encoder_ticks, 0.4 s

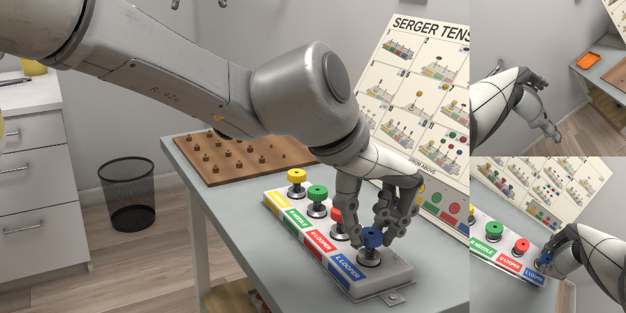R joints 114 88 -134 110 76 -27 46, 650 -453 885, -1 0 -100, 99 12 -1, 20, tips 16 34 134, 27 69 136, 7 70 135, -11 46 60. L joints 62 77 -23 123 79 -98 55, 584 338 1087, 0 0 -100, -100 0 0, 104, tips 9 10 133, 25 -112 135, 6 -113 135, -11 -113 131. Torso joints 571. Base. Camera 381 -900 1222, 20 89 -41, 97 -24 -4
3344,3044,526,3302,2917,1744,2567,20,16,34,134,27,69,136,7,70,135,-11,46,60,2755,2927,1781,3448,2942,935,2672,104,9,10,133,25,-112,135,6,-113,135,-11,-113,131,571,0,0,2048

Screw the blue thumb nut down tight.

3240,2999,672,3356,2715,1365,3207,5,17,49,129,25,60,133,6,61,132,-11,46,61,2755,2927,1781,3449,2942,935,2673,104,9,10,133,25,-112,135,6,-113,135,-11,-113,131,572,0,0,2048
